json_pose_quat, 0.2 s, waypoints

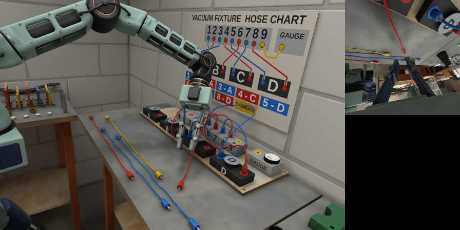R 478 -288 954, -56 -33 -76, 46 -89 4, 23. Base. Camera -4 -705 1287, 66 66 -36, 72 -69 6
{"arm": {"position": [0.478, -0.288, 0.954], "rotation": [0.102, 0.913, 0.213, -0.333], "gripper": 0.023}, "base": [0.000, 0.000, 0.000]}

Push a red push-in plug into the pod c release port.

{"arm": {"position": [0.456, -0.307, 0.927], "rotation": [0.112, 0.884, 0.238, -0.387]}}
